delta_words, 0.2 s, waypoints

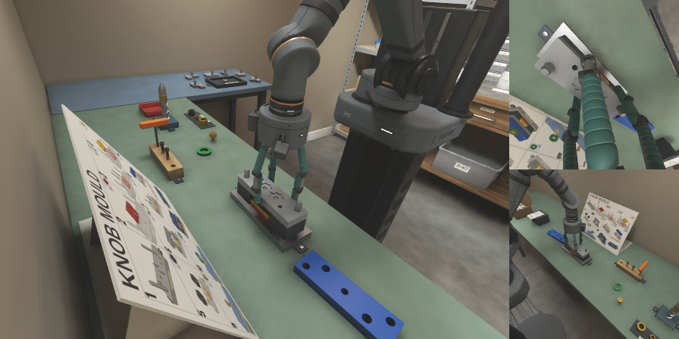R 74 374 481, 1 100 1, 81 -1 58, 81. Base. Camera 1266, 4 55 83, 100 -7 0

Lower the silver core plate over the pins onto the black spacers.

R near 1 tipaway 0 open 13 B500500500
